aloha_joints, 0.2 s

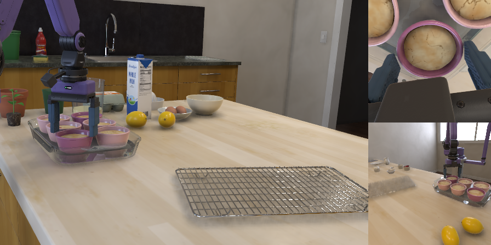R joints 19 -58 25 128 0 28 -7, 358 137 930, 0 0 -100, 72 -70 0, 94. Camera 50 -868 1192, 52 83 -22, 85 -52 4
[0.339, -1.006, 0.436, 2.226, -0.006, 0.482, -0.126, 1.00]

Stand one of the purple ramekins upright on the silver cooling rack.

[0.338, -1.006, 0.454, 2.228, -0.006, 0.461, -0.126, 1.00]
